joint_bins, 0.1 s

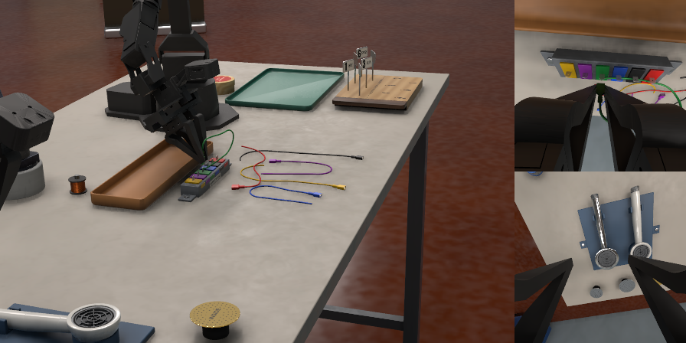R joints 0 -4 99 1 85 0, 395 -469 199, -1 1 -100, 1 100 1, 66. L joints 70 11 118 -43 51 106, 289 151 54, 55 5 -83, -13 99 -3, 9. Camera 1020 -1024 542, -44 83 -35, 89 46 -3

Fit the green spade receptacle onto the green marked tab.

128 128 128 128 128 128 255 128 129 128 129 128 127 0
